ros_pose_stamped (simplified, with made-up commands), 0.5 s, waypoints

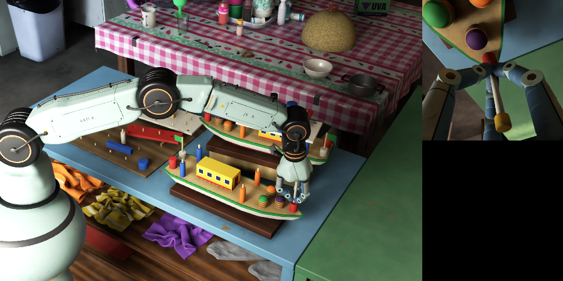R 394 -593 122, 10 -6 -99, 61 -78 11, 2, tips 0 -9 146, 7 4 146, -9 5 146. Base. Camera -726 -1010 1124, 70 43 -57, 54 -84 3
pose: {position: {x: 0.3937, y: -0.5933, z: 0.1219}, orientation: {x: 0.943, y: 0.326, z: 0.038, w: 0.047}}
gripper: {position: 0.0022}
thumb: {thumb_x: 0.0000, thumb_y: -0.0087, thumb_z: 0.1460}
index: {index_x: 0.0069, index_y: 0.0043, index_z: 0.1463}
middle: {middle_x: -0.0092, middle_y: 0.0050, middle_z: 0.1459}
base: {forward: 0.0000, left: 0.0000, turn_left: 0.000}

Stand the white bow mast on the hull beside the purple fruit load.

pose: {position: {x: 0.3937, y: -0.5933, z: 0.1179}, orientation: {x: 0.943, y: 0.326, z: 0.038, w: 0.048}}
gripper: {position: 0.0000}
thumb: {thumb_x: 0.0000, thumb_y: -0.0045, thumb_z: 0.1438}
index: {index_x: 0.0018, index_y: 0.0018, index_z: 0.1437}
middle: {middle_x: -0.0038, middle_y: 0.0016, middle_z: 0.1428}
base: {forward: -0.0001, left: 0.0000, turn_left: 0.000}
